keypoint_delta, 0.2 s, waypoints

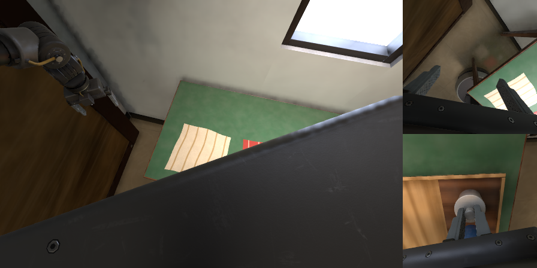R 763 774 201, 0 100 0, 100 0 -6, 18. L -384 608 382, 0 100 0, 94 0 34, 110. Base. Head -20 66. Camera 863, 0 91 41, 100 0 0

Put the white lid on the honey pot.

R501502500482500501514501499 L507502495492501496505500512 B500500500 E500500
